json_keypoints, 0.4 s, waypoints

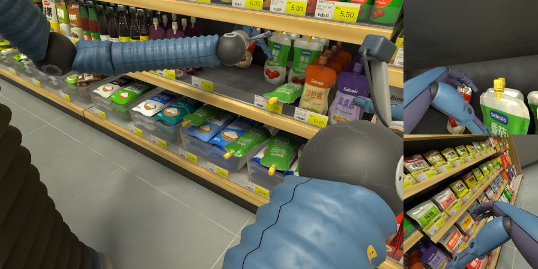R 797 -17 658, 45 86 -26, 89 -46 0, 116, tips 15 -27 139, 23 111 142, 6 111 142, -11 111 137. L 807 644 560, 76 48 -44, 13 -78 -61, 114, tips 15 49 122, 23 -63 142, 6 -97 142, -11 -103 137. Camera 468 -317 866, 10 81 -58, 99 -13 -2
{"right": {"points": [743.8, -120.3, 688.7, 737.1, 14.0, 658.1, 857.8, -49.0, 657.8], "thumb": [15.0, -27.0, 138.7], "index": [23.0, 110.7, 142.2], "middle": [6.1, 111.0, 142.1], "ring": [-10.5, 111.5, 137.5]}, "left": {"points": [716.3, 587.3, 613.7, 816.2, 592.1, 519.2, 798.6, 696.9, 601.5], "thumb": [15.1, 49.5, 122.1], "index": [23.0, -62.9, 142.1], "middle": [6.1, -97.0, 142.2], "ring": [-11.0, -103.0, 137.1]}}

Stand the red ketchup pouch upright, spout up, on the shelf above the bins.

{"right": {"points": [743.7, -120.4, 687.9, 736.9, 14.0, 657.4, 857.7, -49.0, 657.1]}, "left": {"points": [660.2, 619.5, 561.6, 776.5, 636.2, 489.9, 708.8, 744.8, 532.1], "thumb": [15.1, 49.7, 121.9], "index": [22.9, -63.3, 141.9], "middle": [6.1, -96.9, 142.2], "ring": [-11.0, -102.9, 137.2]}}
